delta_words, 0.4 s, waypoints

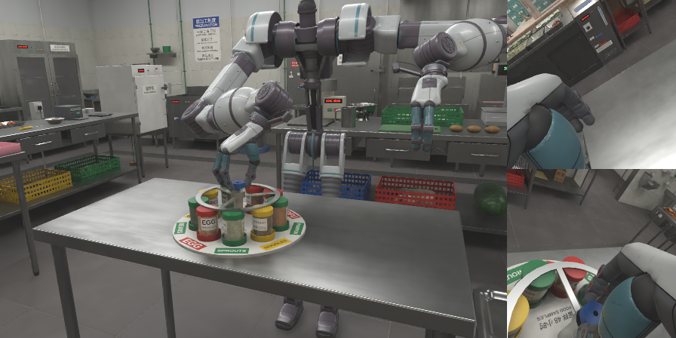R -49 312 1040, 0 100 -2, -95 -1 -30, 28, tips 23 36 152, 31 83 154, 6 85 153. L 429 197 999, 0 100 0, 38 0 92, 75, tips 21 -11 153, 30 -105 155, 6 -106 155. Base. Camera 445, -1 25 97, 100 3 0

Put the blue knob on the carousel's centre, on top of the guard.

R left 1 down 2 away 5 tipaway 1 cw 2 close 15t501526491i498478493m501487496 L up 1 tipaway 0 open 1t500500500i500500500m500500500 B500500501
